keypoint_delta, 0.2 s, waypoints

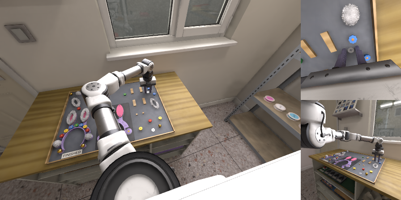R -19 580 594, 0 100 0, 98 0 18, 28. Base. Camera 598, 0 75 66, 100 0 0

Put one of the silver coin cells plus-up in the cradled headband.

R500500500519500503481500497 B500500500
